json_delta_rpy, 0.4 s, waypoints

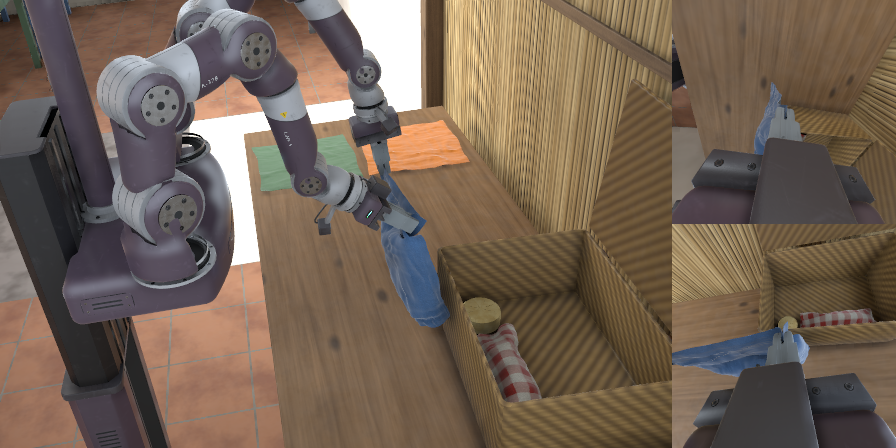R 470 -36 300, 78 4 -62, 4 -100 -1, 2. L 473 182 303, 15 0 -99, 99 0 15, 2. Base. Camera 204 -1091 1011, 10 83 -54, 98 -17 -8

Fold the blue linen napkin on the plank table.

{"right": {"position": {"x": 6.9, "y": -0.9, "z": -1.5}, "rotation": {"roll": -2.0, "pitch": -5.8, "yaw": -0.7}, "grip": 0.06}, "left": {"position": {"x": 9.2, "y": 0.0, "z": -1.3}, "rotation": {"roll": 0.1, "pitch": -0.2, "yaw": 0.0}, "grip": 0.00}, "base": {"forward": 0.5, "left": -0.1, "turn_left": 0.0}}
